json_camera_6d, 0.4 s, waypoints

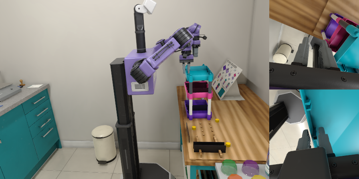R 376 -131 1469, 9 94 33, 98 -3 -17, 22. L 495 -282 1652, 9 94 33, 8 32 -94, 25. Base. Camera 1550, -9 -94 -33
{"right": {"position": [0.376, -0.131, 1.469], "rotation": [0.150, -0.345, 0.927, 0.985, -0.032, -0.171], "gripper": 0.022}, "left": {"position": [0.495, -0.282, 1.652], "rotation": [0.992, -0.112, 0.051, 0.085, 0.322, -0.943], "gripper": 0.025}, "base": [0.000, 0.000, 0.000]}

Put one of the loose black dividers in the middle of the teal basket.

{"right": {"position": [0.363, -0.266, 1.420], "rotation": [0.150, -0.343, 0.927, 0.985, -0.033, -0.171], "gripper": 0.022}, "left": {"position": [0.495, -0.282, 1.652], "rotation": [0.992, -0.112, 0.051, 0.085, 0.322, -0.943], "gripper": 0.025}, "base": [0.000, 0.000, 0.000]}
